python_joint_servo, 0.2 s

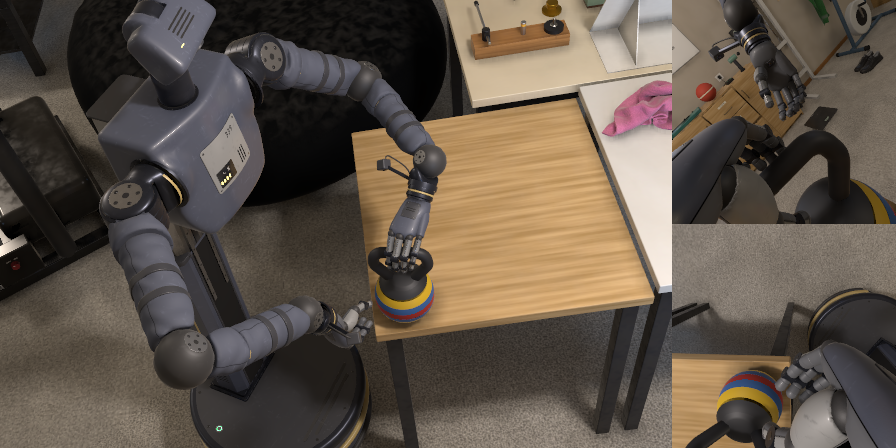R joints 89 44 -131 118 59 -23 -173, 418 -66 199, 18 91 -37, -3 -37 -93, 34, tips 15 22 124, 21 71 125, 4 71 125, -13 72 122, -28 74 109. L joints 26 45 -45 103 98 -59 -64, 422 102 197, -1 -32 -95, -1 95 -32, 58, tips 15 -10 124, 21 -83 126, 4 -83 125, -12 -84 121, -28 -86 109. Torso joints 811. Base. Camera 974 -872 1640, -38 53 -76, 89 44 -14
right.servo_j([1.558, 0.771, -2.289, 2.061, 1.036, -0.408, -3.012])
right.gripper.move(0.034)
right.move_thumb(0.015, 0.022, 0.124)
right.move_index(0.021, 0.071, 0.125)
right.move_middle(0.004, 0.071, 0.125)
right.move_ring(-0.013, 0.072, 0.122)
right.move_little(-0.028, 0.074, 0.109)
left.servo_j([0.460, 0.789, -0.785, 1.789, 1.710, -1.023, -1.110])
left.gripper.move(0.058)
left.move_thumb(0.015, -0.010, 0.124)
left.move_index(0.021, -0.083, 0.126)
left.move_middle(0.004, -0.083, 0.125)
left.move_ring(-0.012, -0.084, 0.121)
left.move_little(-0.028, -0.086, 0.109)
torso.move(0.811)
base.move(0.000, 0.000, 0.000)

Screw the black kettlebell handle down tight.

right.servo_j([1.558, 0.771, -2.289, 2.062, 1.036, -0.408, -3.011])
right.move_little(-0.027, 0.074, 0.109)
left.servo_j([0.444, 0.793, -0.770, 1.792, 1.740, -1.021, -1.138])
left.gripper.move(0.057)
left.move_thumb(0.015, -0.011, 0.124)
left.move_index(0.020, -0.083, 0.125)
left.move_middle(0.003, -0.084, 0.125)
